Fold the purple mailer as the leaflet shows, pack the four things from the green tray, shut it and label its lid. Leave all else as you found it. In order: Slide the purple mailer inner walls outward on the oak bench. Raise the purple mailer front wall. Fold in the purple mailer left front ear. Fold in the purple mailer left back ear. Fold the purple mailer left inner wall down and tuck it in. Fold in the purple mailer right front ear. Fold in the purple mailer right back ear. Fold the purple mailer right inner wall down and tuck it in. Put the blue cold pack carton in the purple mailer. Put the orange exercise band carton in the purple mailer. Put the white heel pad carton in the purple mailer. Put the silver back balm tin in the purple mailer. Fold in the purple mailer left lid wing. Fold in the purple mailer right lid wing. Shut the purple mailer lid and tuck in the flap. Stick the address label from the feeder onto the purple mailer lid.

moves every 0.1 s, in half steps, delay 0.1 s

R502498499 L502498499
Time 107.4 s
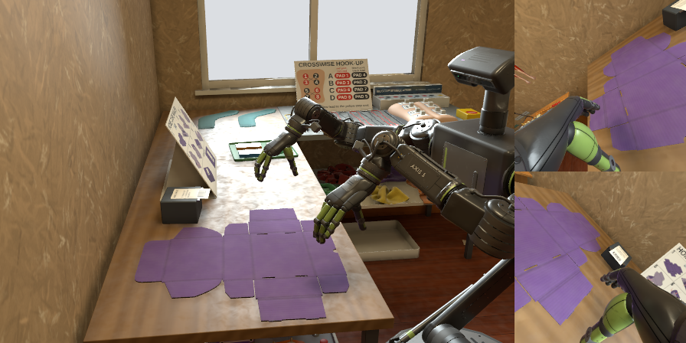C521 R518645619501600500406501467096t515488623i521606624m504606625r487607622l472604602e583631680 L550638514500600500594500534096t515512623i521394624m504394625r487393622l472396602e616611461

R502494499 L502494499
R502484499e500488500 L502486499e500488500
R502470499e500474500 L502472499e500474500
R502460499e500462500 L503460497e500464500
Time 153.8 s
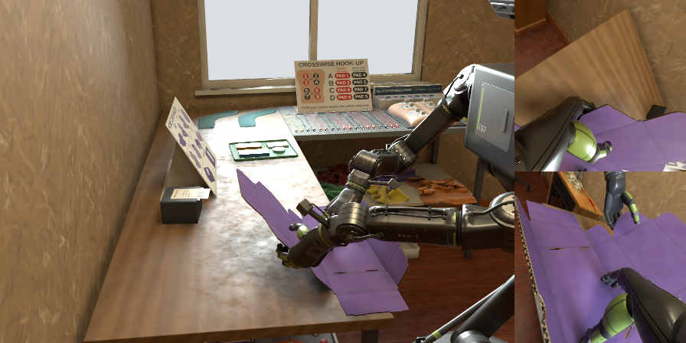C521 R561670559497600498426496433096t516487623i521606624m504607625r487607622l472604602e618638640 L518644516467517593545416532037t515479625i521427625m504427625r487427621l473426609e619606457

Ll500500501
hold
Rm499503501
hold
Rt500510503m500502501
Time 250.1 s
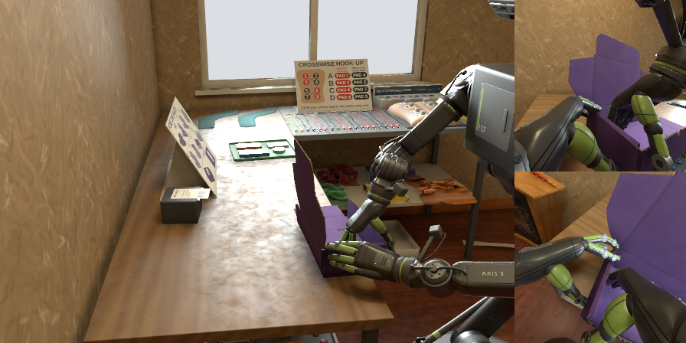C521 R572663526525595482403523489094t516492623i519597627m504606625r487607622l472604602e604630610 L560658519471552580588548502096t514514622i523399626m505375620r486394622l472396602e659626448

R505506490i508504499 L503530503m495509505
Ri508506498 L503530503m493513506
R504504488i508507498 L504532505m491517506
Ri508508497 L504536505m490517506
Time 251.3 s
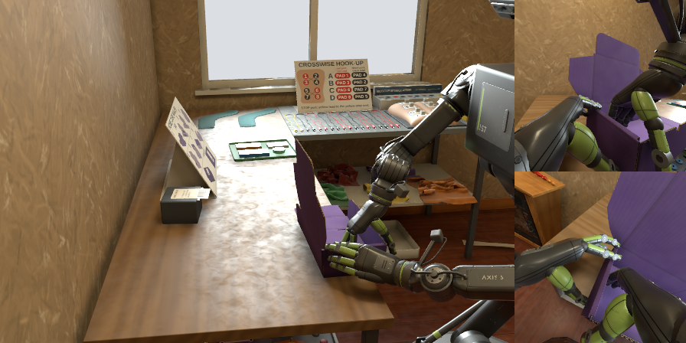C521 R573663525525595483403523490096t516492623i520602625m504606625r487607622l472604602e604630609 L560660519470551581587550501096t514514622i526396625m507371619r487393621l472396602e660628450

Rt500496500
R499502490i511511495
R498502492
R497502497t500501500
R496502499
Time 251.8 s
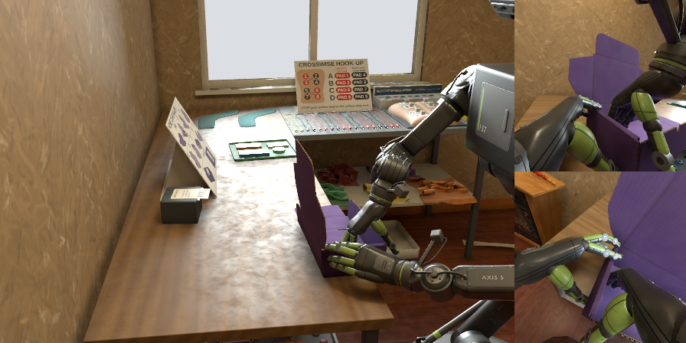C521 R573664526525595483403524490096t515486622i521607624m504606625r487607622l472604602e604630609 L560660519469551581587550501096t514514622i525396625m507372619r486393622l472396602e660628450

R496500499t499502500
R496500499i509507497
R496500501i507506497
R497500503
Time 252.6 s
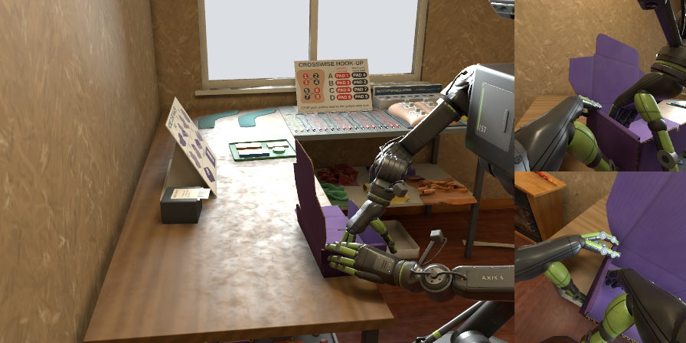C521 R573664527526595482404524488096t515488622i526611622m504606625r487607622l472604602e604631611 L560660519470551581586550501096t514514622i526396625m507372619r486393622l472396602e660628450

hold
Rt501500500i501499500
R498500501i500499500
hold
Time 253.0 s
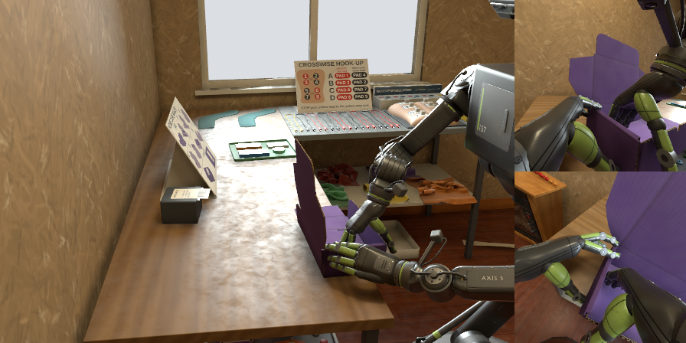C521 R573664527526595482404524488096t515488622i525607624m504606625r487607622l472604602e604631611 L560660519470551581586550501096t514514622i526396625m507372619r486393622l472396602e660628450

Ri499501500
Ri499502499 L503538503498498488500
R497502499t500501500i498502499 L501540504497498490500
R497502499t500501501 L501540504497498490500
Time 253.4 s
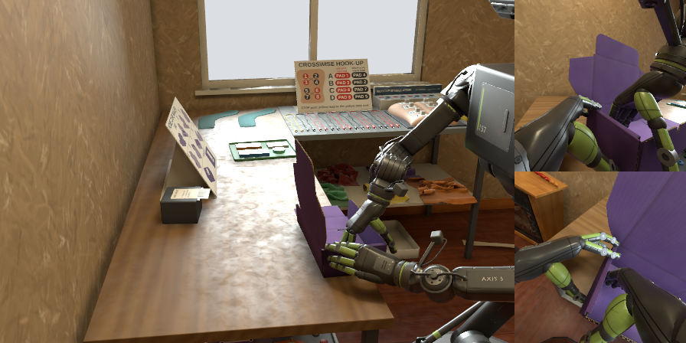C521 R573664527526595482404524487096t516488622i523607624m504606625r487607622l472604602e604631612 L560660519469550581586552501096t514514622i526396625m506372619r486393622l472396602e660629450

R497502499i499500500 L501540504499498490500m497505503
R497502499t500501500 L499542504499498492500m496509505
Ri500499500 L499540504498498492500m494510506
Lm490512506
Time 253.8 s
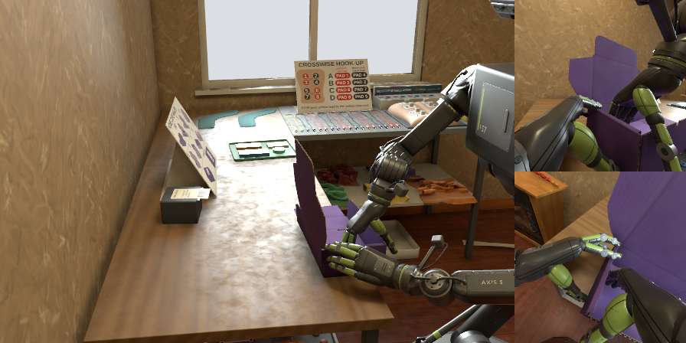C521 R573664526526595482404524487096t515489623i521607623m504606625r487607622l472604602e604631611 L560661519467549581583555501096t515514622i527394624m507371619r486393622l472396602e661631452

Rt500499500i500499500 L501536504m490515507
Ri500498501 Lm490518507
Ri500496502
Ri501495502
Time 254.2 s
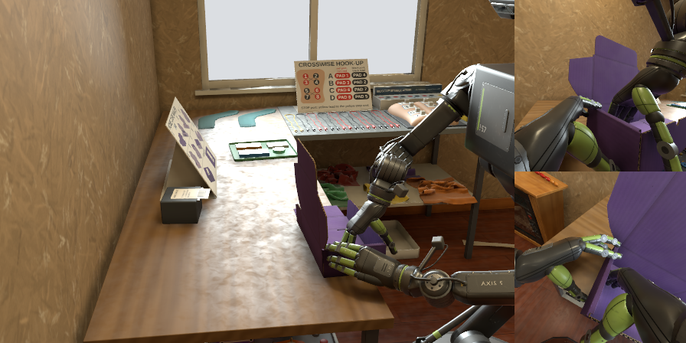C521 R573664526526595482404524487096t515488623i521606624m504606625r487607622l472604602e604631611 L560661519466549580583556501096t515514622i527395624m507371620r486393622l472396602e661632453

Ri501494501
R494504500
hold
R494502500i501496502
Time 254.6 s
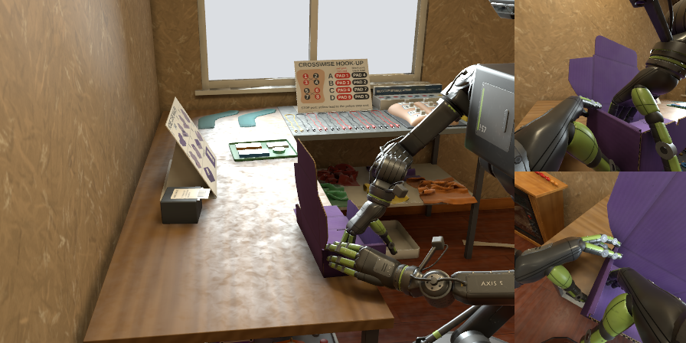C521 R573664526526595482404524487096t515487623i521600625m504606625r487607622l472604602e604631611 L560661519466549580583556501096t515514622i527395624m506371620r486394622l472396602e661632453

Ri501495502
Ri501496501
Ri501498500
Rt499501500i501500500
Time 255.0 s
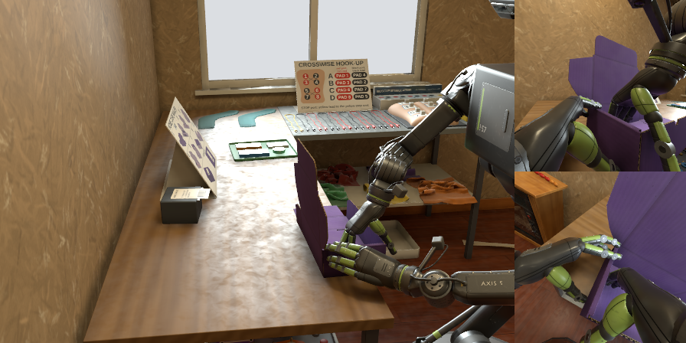C521 R573664526526595482404523487096t515487623i520597626m504606625r487607622l472604602e604631611 L560661519466549580583556501096t515514622i527395624m506371620r486394622l472396602e661632453

Rt499502500
Ri501499500
R497500497i501500500 L501526504
R500498494t500501500i501500500 L501512504
R501496491t501502500 L501498502
R503494489t501503501i502499500 L501490502m499505502
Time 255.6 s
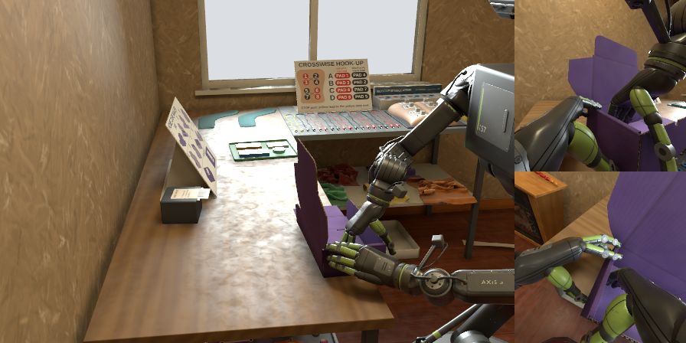C521 R573664526526595482404524487096t515489623i520597626m504606625r487607622l472604602e604631610 L560660519466549580583555501096t514514622i525397625m505373621r486394622l472396602e661631452

R505494490498500501500t501503501e496494495 L504492505501502489500t504497501i497506501m500505500
R508494493498504501500i503499501 L508498504501504491500i498502500m501502499r501500500
R511494494498504501500i504498501 L509500508500506494500t507497501i498500500m501502499r501501500
R513494496498504501500i504499501 L511502509501508496500t506498501i498499500m501500500
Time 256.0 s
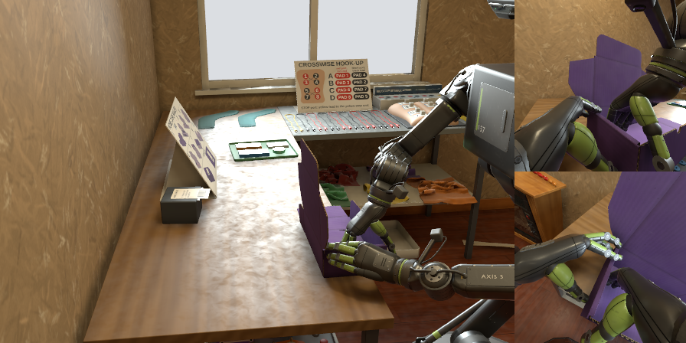C521 R573664525525595482403524490095t515491623i519597626m504606625r487607622l472604602e604630609 L560658519469551580586552500096t512514622i522403627m504378621r486394622l472396602e660627449

R511496494498502501500i505500500 L509502508501506497500t505500501i498499500m501499501r501502501
R507496496
Ri505501500 Lm499499501
R503496497498498501500i505501500 Lm498499500
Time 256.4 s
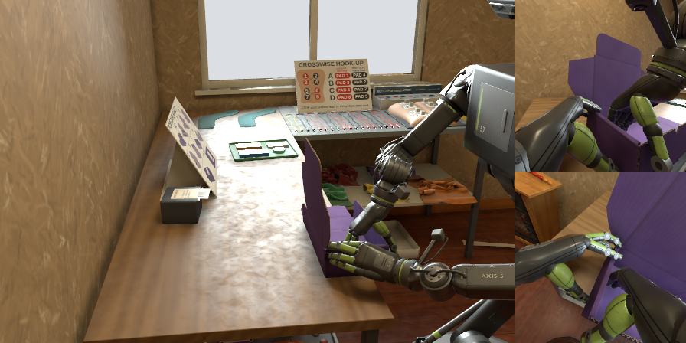C521 R574664524525595481403524493094t516492623i519598626m504606625r487607622l472604602e604631609 L561658519472552581586551497096t512514622i521401626m505377622r486393622l472396602e659626448

Rt500497500 Lm497499500
R503494501498496501500t499496500 Lt503500500i499501500m498500500r501501500
R504492511498494501500t499496500i505501500 Lt501500500i500501500m501500500r501500500
R502490520498492501500t500498499 Lt500501500i500499500m501500500r501500500
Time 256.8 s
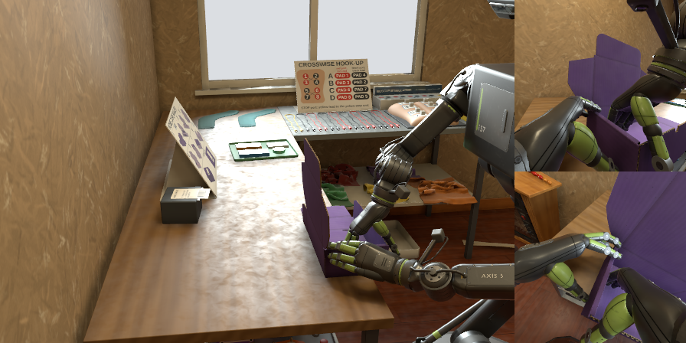C521 R574664525525595481403524493096t515488623i521599626m504606625r487607622l472604602e605631609 L561658519472552581586551497096t513513622i521401626m505377622r485393621l472396602e659626448

R500490525498492501500i504501500 Lr500501500
R499482528501494502500i502500500 L502488493498498494500
R500464527506496500500i499502500 L496460468493488485500t500499500
R499450523508498499500t500501501i497505499 L491444454494482475500
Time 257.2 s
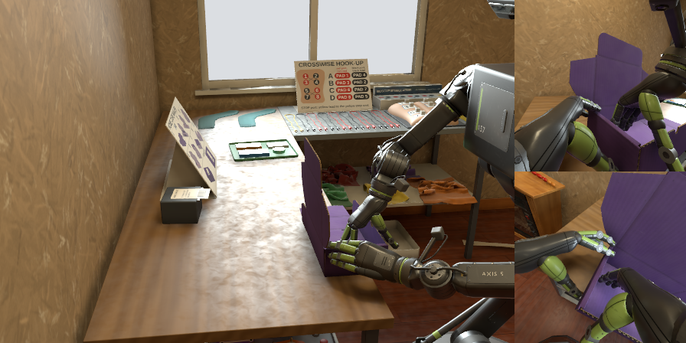C521 R574661530525595482403523489096t515487622i525600626m504606625r487607622l472604602e604631614 L561657518473553580588548498096t512514622i521399626m506377622r486393621l472396602e659625447

R499446521508500499500i496505499e468464504 L495452464503484463500
R499448521509500501500e459450509 L497468478510486459500i500499500m499501500
R498456520509500501500e461450511 L497478484510488461500t501500500i500497499m499503500
R499462517506500500500e467454509 L500482487508490466500m499505501r501500500
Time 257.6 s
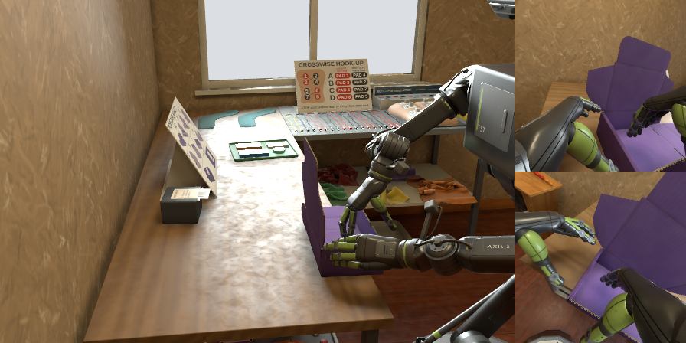C521 R574650534525596489403524490096t515488623i521605625m504606625r487607622l472604602e598623615 L560648511478557579597523510096t512513622i521399626m505378622r486394621l472396602e654606437

R501468515504500499500e473460509 L503484489506492473500t502500501i500496499m499509503
R501480508502500499500 L502490493503494484500i500496499m499510503r501500500
R501492504 Li500497499m500509502r501500500
Lm500506500
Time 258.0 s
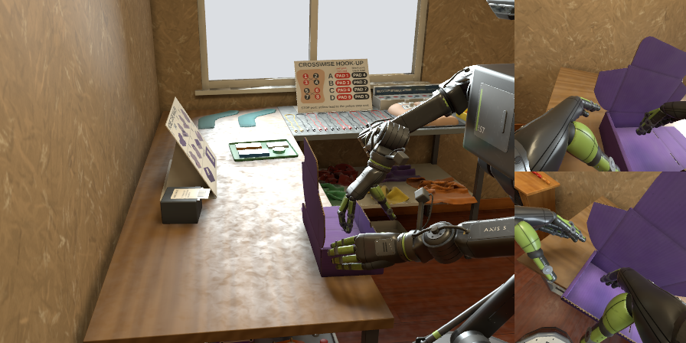C521 R573645537525597491403524491096t515488623i521604625m504606625r487607622l472604602e592616617 L560646508483557580598506516096t514513623i521396625m504388625r487393621l472396602e649592434

hold
Lt501500500i500499500
Lm500501500
R503496503
R506496504
hold
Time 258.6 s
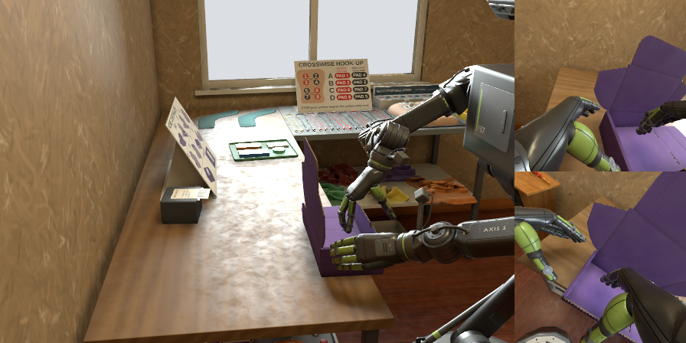C521 R573645537525596491403524491096t515488623i521604625m504606625r487607622l472604602e592616617 L560646508483557580598507516096t515512623i521395624m504393625r487393621l472396602e649592434

hold
hold
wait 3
R500490534502496506500t500504501i500496501m500495500r500495500l500497502e490478535 L506492513491502497500
R499482568505492509500t500512502i500488501m500488500r500488500l500491505e487466569 L512488523480504492500
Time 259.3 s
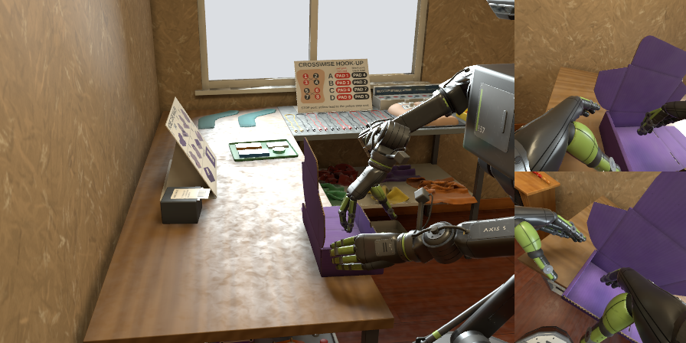C521 R574645537525597492403524490096t515488623i521604625m504606625r487607622l472604602e592616617 L560646509483558580599506516096t515513623i521395624m504394625r487393621l472396602e649592434

R498478589506490511500t500513501i500490500m500488500r500488500l500492504e496472583 L514484529473506490500e458432505
R499478599506488511500t499512500i500493499m500488500r500488500l500491504 L517488532468506487500
R497476608506488513500t499509499i500493499m500490500r500495500l500494502 L519488534464506487500
R498476610504488513500t500506500i500497500m500497500r500494500l500495501 L519486534462508485500
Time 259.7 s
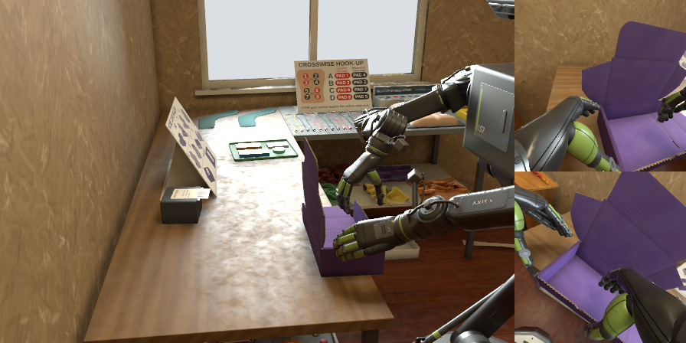C521 R572641557516599497403516483072t515504625i521591626m504591625r487591622l473592608e592610635 L563644514492574567599501511096t515513623i521395624m504394625r487393621l472396602e641579435

R497484608497492511500t500502500i501500500m500499500r500499500l500499500 L520486536463508485500e449444529
R496498602482500508500t500508500i500497500m500498500r500496500l499501500 L518486536463506485500e453468530
R496510596466508505500t501521498i500489500m500493499 L521486537463508485500e452478533
R494520590453514503500t500501500i499500500m500499500r500498500l499502499 L519484538464508487500e445472543
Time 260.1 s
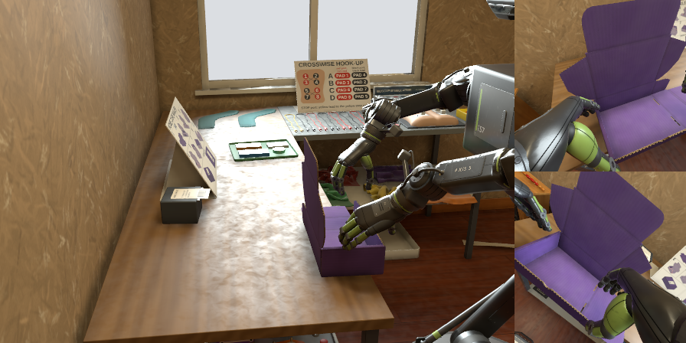C521 R571639579509599490402507480060t515512624i521586626m504586625r487587622l473587610e602608660 L567643520504589545599492508096t515513623i521395624m504394625r487393621l472396602e630568441

R493526587448516500500t500492500i500502500m500501500 L519486538464508487500
R494530586445518499500 L519488538464506487500
R494528584443518500500 L520488536465506484500
R494530584444518502500 L520490536465508484500
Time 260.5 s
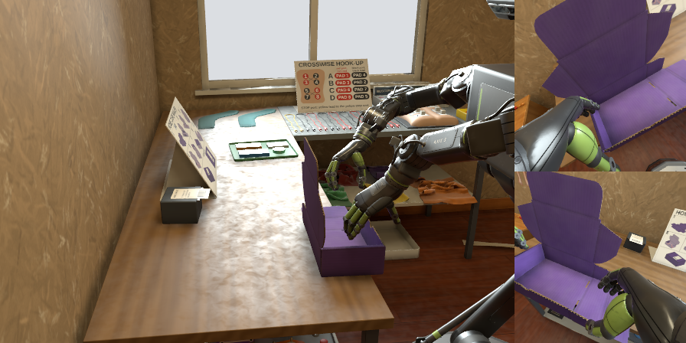C521 R569645596506588452400501491062t515509624i521586626m504586625r487586622l472588609e629602685 L572641528516597519598483506096t515513623i521395624m504394625r487393621l472396602e617560452

R503530573452518501500 L516502537468506487500
R532530540472514503500 L507542542481504494500e448506572
R557528507490510503500 L499576542e452540564
R566526489499508503500 L499584536
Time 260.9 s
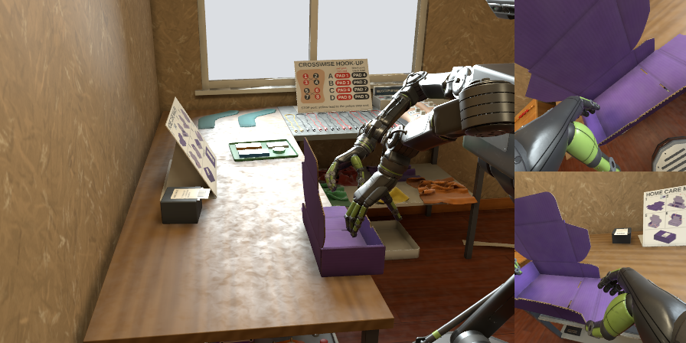C521 R572651608498571429400499502063t515508624i521586626m504586625r487586622l472588609e645591693 L574646536524597501597476506096t515513623i521395624m504394625r487393621l472396602e606556469

R566526489501508504500 L500574527
R568528488501510504500 L501558515
R563528486499510503500e553538495 L501542504
R542524467499514503500e549570482 L502530499
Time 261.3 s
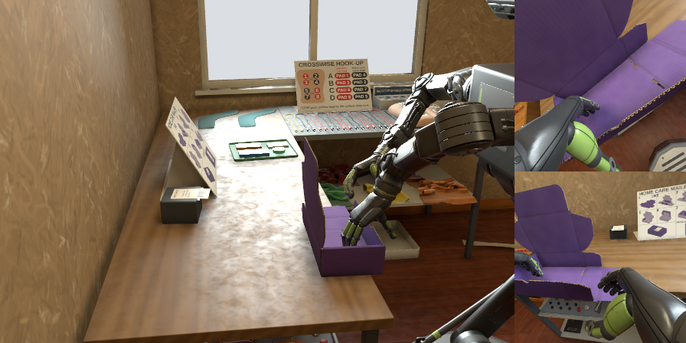C521 R586657606491571430401497509063t515508624i521586626m504586625r487586622l472588609e654593694 L574661541524597501597476506096t515513623i521395624m504394625r487393621l472396602e599567477

R523520448501518504500e537600465 L502526499
R512516433501520504500e529616448 L499522498
R508516434501518502500e525608441 L501518497
R505508458501510502500 L506516498m500498501
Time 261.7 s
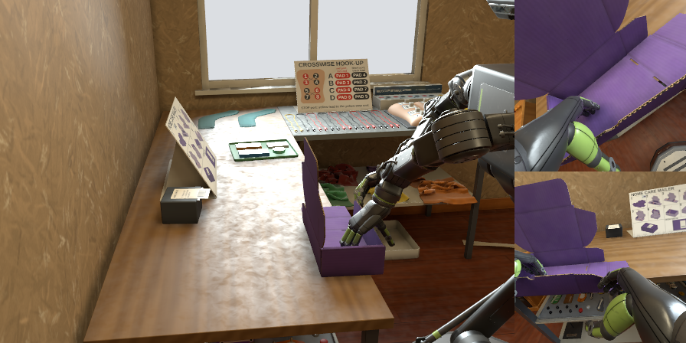C521 R590661595480570432403494523063t515508624i521586626m504586625r487586622l472588609e663613687 L573665541522598501597478506096t515513623i521395624m504396624r487393621l472396602e598571478

R501502485 Lm500497501
Lm500496501
L505514496
Lm501495501
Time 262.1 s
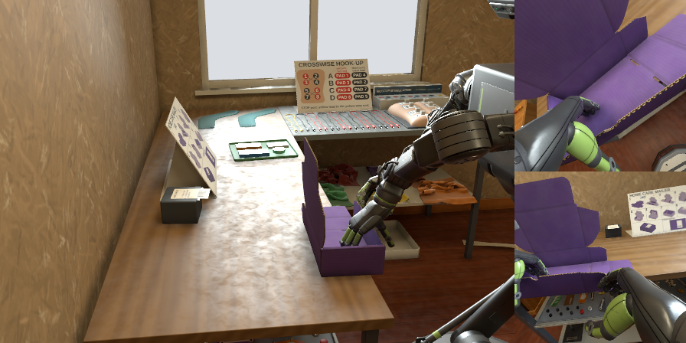C521 R590662592478570433403494525063t515508624i521586626m504586625r487586622l472588609e665621682 L573665541520598501598480506096t515512623i521395624m503397624r487393621l472396602e598572478

Lm501494502
R499500496 Lm501493502
R496500495 Lm501492501
hold
Lm501491500
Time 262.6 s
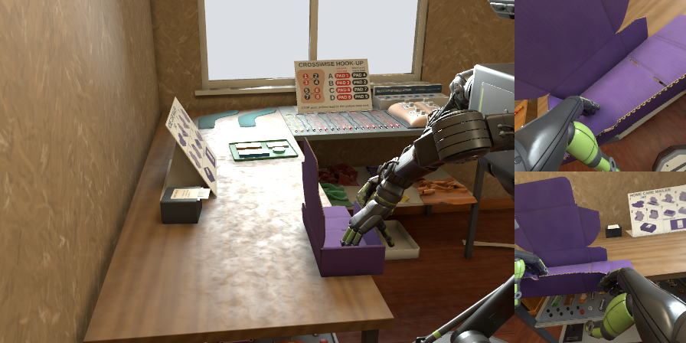C521 R590662591478570433403493525063t515508624i521586626m504586625r487586622l472588609e665621682 L573665541520598501598480506096t515512623i521395624m504397626r487393621l472396602e598572478

hold
Lm501490499
L505516496m501489499
hold
R495500497 Lm501489499
R479500494502502499500 Lm501488499
R462500493502500499500
R453502498501488504500
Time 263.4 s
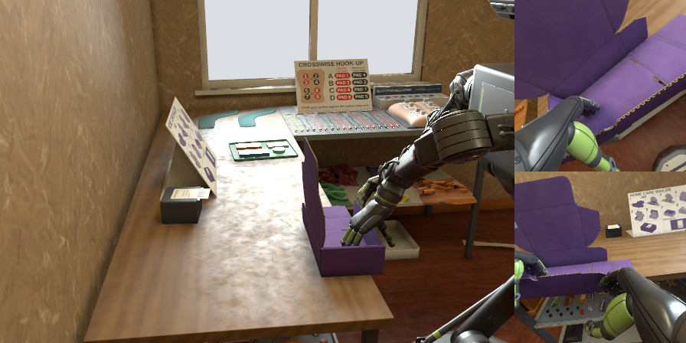C521 R589662591477571433404494526063t515508624i521586626m504586625r487586622l472588609e663623681 L573665541520598501598480506096t515512623i521395624m504396626r487393621l472396602e598572478

R451506505502476506500 Lm502488498
R451506504502470506500 Lm502488498
R450502495502468508500
R452502482502468508500
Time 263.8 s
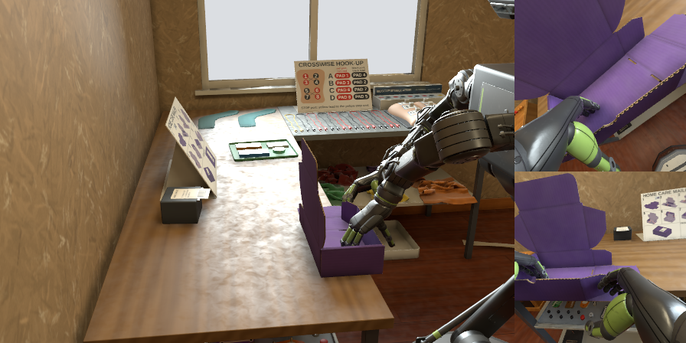C521 R579663591485571431401490511062t515508624i521584626m504586625r487586622l472588609e653619683 L573665541520598501598480507096t515512623i521395624m504392625r487393621l472396602e598572478

R459502471501466508500 Lm501492499
R469500462501468508500i500503499 Lm501493500
R478500459500472506500 Lm501494500
R493500454501480504500i501503500
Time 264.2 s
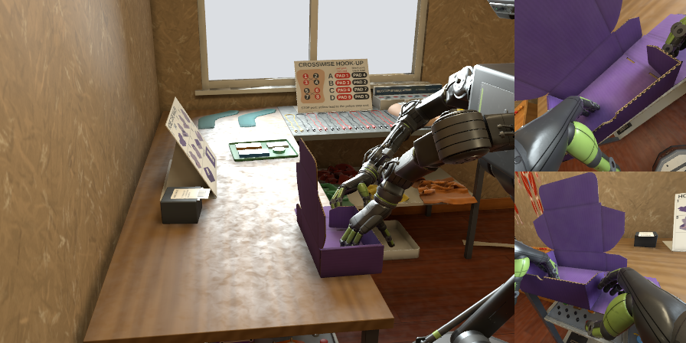C521 R572663586498571429402484487062t515508624i521584625m504586625r487586622l472588609e638614683 L573665541520598501598480507096t515513623i521395624m504391625r487393621l472396602e598572478

R503498457501490502500 Lm501495500
R506498473
R503500489 Lm501495500
hold
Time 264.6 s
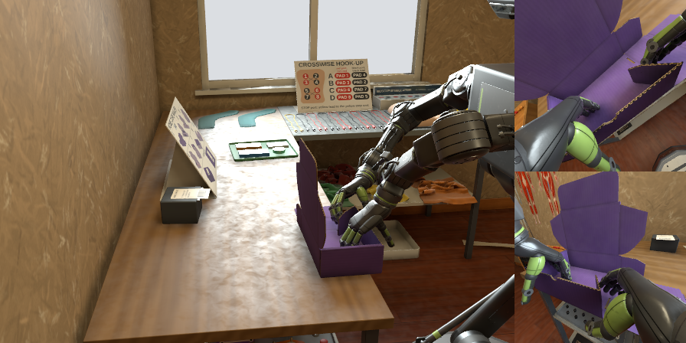C521 R571663578503571429404482477063t515508624i521587625m504586625r487586622l472588609e632615680 L573665541520598501598480506096t515513623i521395624m504391625r487393621l472396602e598572478

R499500498i500499500 Lm501496500
Rt500504500i501500500m500496500r500496500l500496500
R501498496501502497500t500513500i500499500m500488500r500488500l500488500
R502498493501504496500m500488500r500488500l500488500 Lm501497501
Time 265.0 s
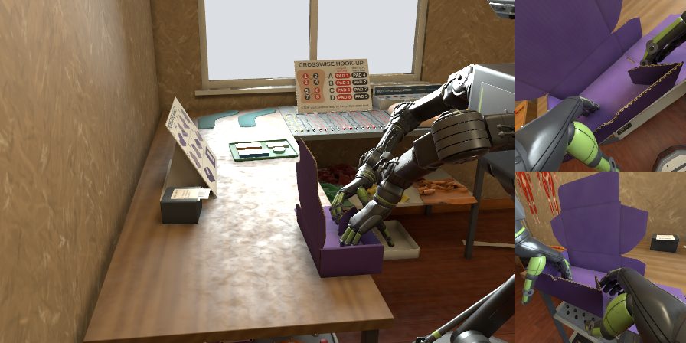C521 R571664578503571429404482478060t515510624i522587625m504583625r487584622l473585609e632615680 L573665541520598501598480506096t515513623i521395624m504392625r487393621l472396602e598572478

R503498489501506496500t500511500m500488500r500488500l500489500
R504496488500506494500t500509500m500488500r500488500l500488500
R504496488500506494500t500509500m500488500r500488500l500489500 Lm501497501
R503498489500506494500t500509500m500500499r500494500l500495500 Lm500498501
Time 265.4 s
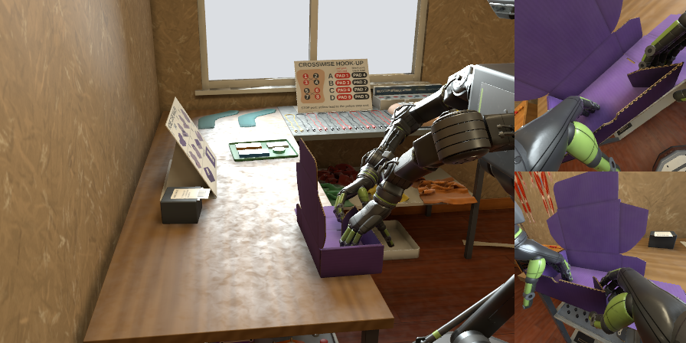C521 R572663576503571429403486482038t515525624i521586625m504568626r487567622l472568609e633617679 L573665541520598501598480506096t515513623i521395624m504392625r487393621l472396602e598572478

R503498491500506494500t500503499i500495500m500499499r500506500l500507500
R503496491501504496500t500502498m500500499
R504496488501504496500t500501498i500495500m501497499e494504496
R504496488500506494500t501506499i500494500m501494499r500499500l500498500 Lm501498501
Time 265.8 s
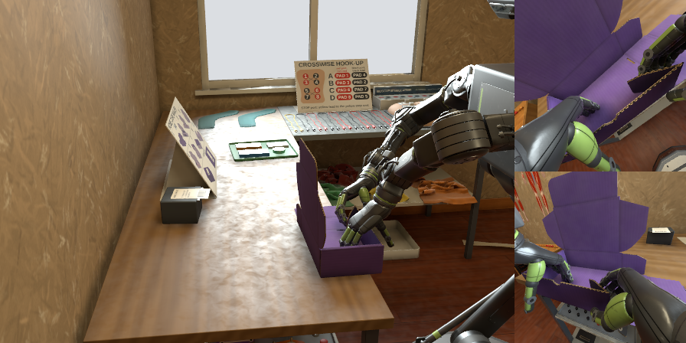C521 R573663574503571429402490486029t515531623i521582625m503567625r487570622l472572609e633619677 L573665541520598501598480506096t515513623i521395624m504392625r487393621l472396602e598572478

R503496489500506494500t501506499i500494500l500497500
R503496489500506494500t500506499i500495500m500495499 Lm501499501
R503496489500506494500t500506498i500495499m500494499r500497500l500497500
R504496488500506494500t500507498i500495499m500494499r500497500l500497500
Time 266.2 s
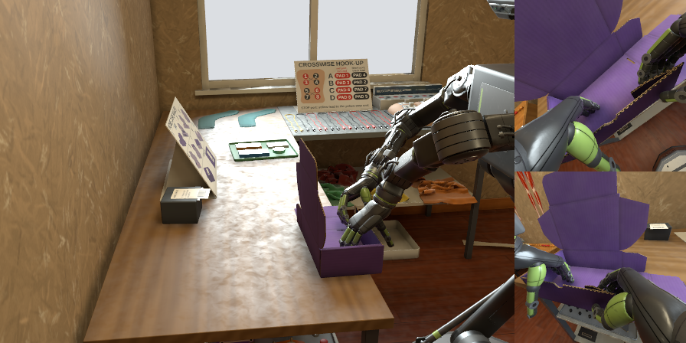C521 R573662572503571429401495490017t516537622i521575625m504563625r487568622l473570609e632620676 L573665541519598501598481506096t515513623i521395624m504393625r487393621l472396602e598572478

R505496490501506496500t501506498i500496499m500495499 Lm501499502
R503498491501506496500t501506499i500496500m500495499r500498500l500498500
R503498491t501506499i500496500m500494499r500498500l500498500
Rt501507498i500496500m500493498r500498500l500498500
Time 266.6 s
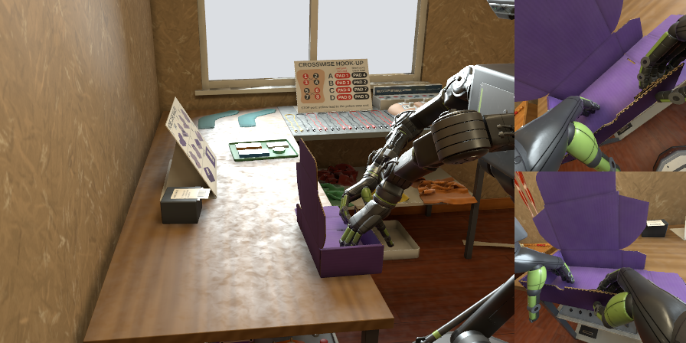C521 R574662571502571429400498495008t516542621i521570624m504561625r487565622l473567609e632622675 L573665541519598501598481506096t515513623i521395624m504393626r487393621l472396602e598572478

R503498495499500498500t501509497i500496499m501490497r500497500l500497500 Lm501499501
Rt502511496i500496499m501489496r500497500l500497500
Rt502511496i500496499
Rt502513495m501488495r500498500l500498500
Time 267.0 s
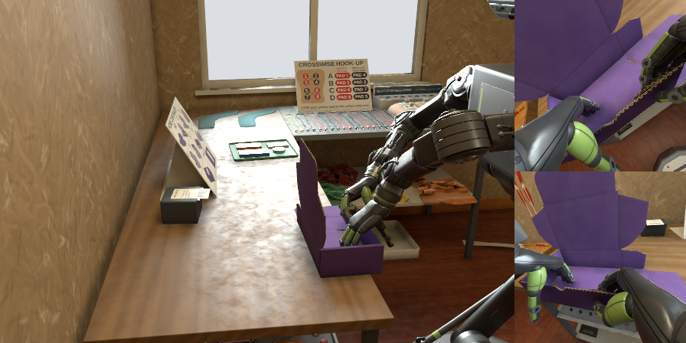C521 R574661571502571429400499495005t515543621i521564623m504561626r487561622l473563609e632623674 L573665541519598500598481506096t515513623i521395624m504393626r487393621l472396602e598572478

R501500496t501507498i500499500m500493498r500499500l500499500
R500500500t500501500i500501500m500499500r500501500l500501500
R501500504t500498500i500503500m500502500r500503500l500504500 Lm501500500
R500500506t500496500i500505501m500504500r500505500l500506500
R499500509t500486501i500511501m500509499r500510500l500510500
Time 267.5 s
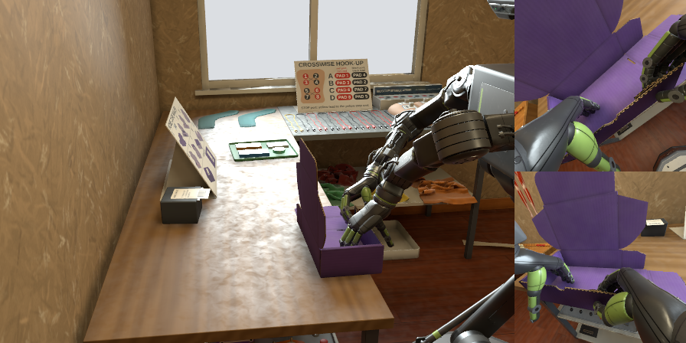C521 R574661571503570429400499495007t515542622i521565623m504563627r487562622l473564609e632622675 L573665541519598501598481506096t515513623i521395624m504393625r487393621l472396602e598572478

R498500513t500472503i500523502m500524498r500521499l500521500 Lm500500501
R497498518t500473502i500521501m501524497r500519499l500517500
R497496524t500482501i500516500m500514499 Lm500500502
R497496528t500491500m500501500l500504499
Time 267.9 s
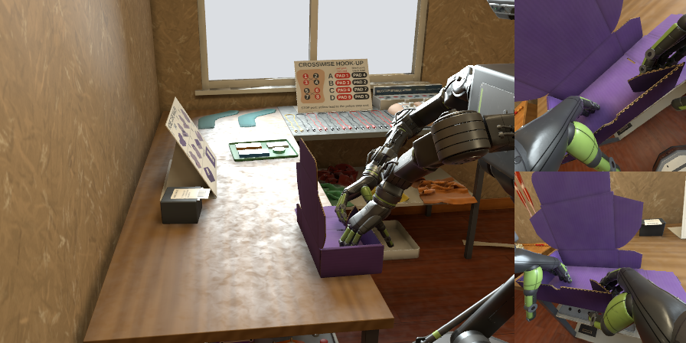C521 R574661574503570429400499495054t515517624i521587626m504585625r487582622l473584610e633620677 L573665541520598501598480506096t515513623i521395624m504393624r487393621l472396602e598572478

R497496530i500502500m500497501
R497496530i500499500
R497496530
R483492537498502501500i500498500 Lm500501502
